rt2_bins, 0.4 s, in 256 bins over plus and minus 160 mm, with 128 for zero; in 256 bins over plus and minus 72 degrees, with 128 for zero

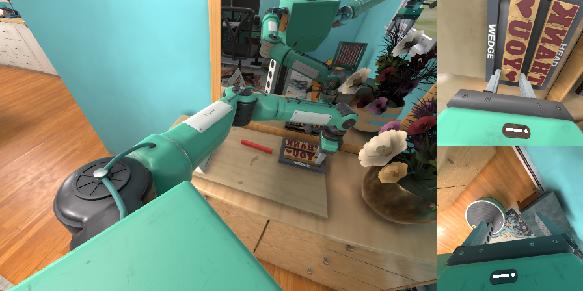R 374 -439 347, 0 0 -100, 1 -100 0, 110. L 761 189 56, 0 0 -100, 87 49 0, 41. Base. Head 50 44. Camera 120 74 619, 45 55 -70, 77 -64 0

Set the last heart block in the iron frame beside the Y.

0 128 128 128 128 128 128 0 128 128 128 128 128 128 125 128 128 128 128 128
